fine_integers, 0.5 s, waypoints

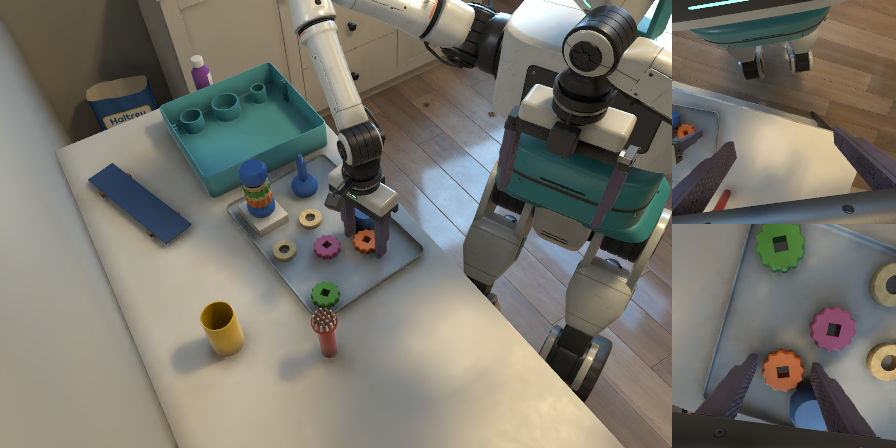R 337 -291 20, 0 0 -100, -14 -99 0, 70. L 305 16 294, 0 0 -100, 0 100 0, 128. Base. Camera 915 126 946, -49 -41 -77, -57 82 -7
33690,-29090,2001,-31330,2277,-49,6986,30469,1623,29381,-21,31412,-13,12800,0,0,0

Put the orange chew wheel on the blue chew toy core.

33689,-29089,2001,-31330,2277,-49,4086,30440,1643,29373,-21,31413,-13,12800,-11,3,-2
